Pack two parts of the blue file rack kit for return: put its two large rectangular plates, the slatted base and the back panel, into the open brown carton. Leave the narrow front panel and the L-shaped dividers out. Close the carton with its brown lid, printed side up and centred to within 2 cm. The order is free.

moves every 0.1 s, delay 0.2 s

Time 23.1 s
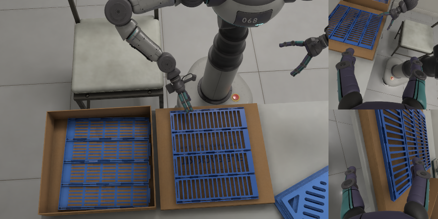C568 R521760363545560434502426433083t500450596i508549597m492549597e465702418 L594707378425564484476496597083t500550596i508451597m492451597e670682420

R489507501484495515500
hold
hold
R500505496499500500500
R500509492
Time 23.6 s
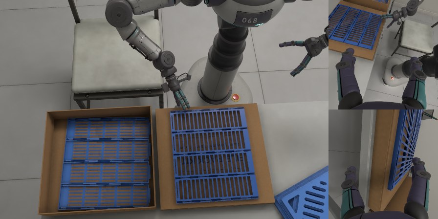C568 R516763363538553424524415453083t500450596i508549597m492549597e465703418 L594707378425564484476496597083t500550596i508451597m492451597e670682420

R500511491499500500500
R500511491
R500509493
R501507496
R500505498
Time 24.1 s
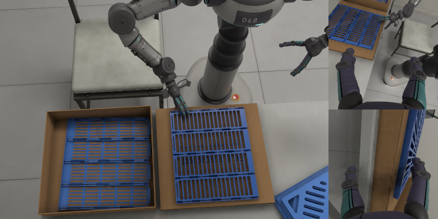C568 R516768359538552424524415454083t500450596i508549597m492549597e467707413 L594707378425564484476496597083t500550596i508451597m492451597e670682420

R500503499
R500502499
R500501500
R500500504500500500500i500497501m500497501
R500500509i500496502
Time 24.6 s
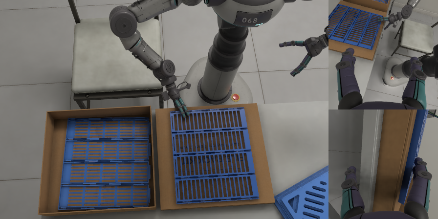C568 R516770358538552423524414454083t500450596i508552596m492552596e468707412 L594707378425564484476496597083t500550596i508451597m492451597e670682420

R499500512m500496502
R499501514i500496502m500496502
R499501516i500495502m500495502
R499500517
R499500517i500494502m500494502
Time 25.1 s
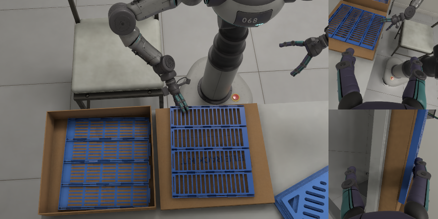C568 R516770365538552423524414454083t500450596i508552596m492552596e466707415 L594707378425564484476496597083t500550596i508451597m492451597e670682420

R499501518500500500500i500494502m500494502
R499501519
R499500519i500493503
R499500512m500493503
R500500504i500493503
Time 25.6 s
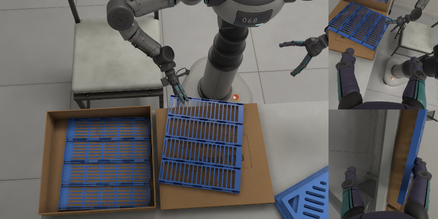C568 R516770375538551423523414454083t500450596i508551596m492551596e465706420 L594707378425564484476496597083t500550596i508451597m492451597e670682420

R500495501
R499491500i500493502
R500492500
Ri500502499m500502499
Ri500505498m500504498
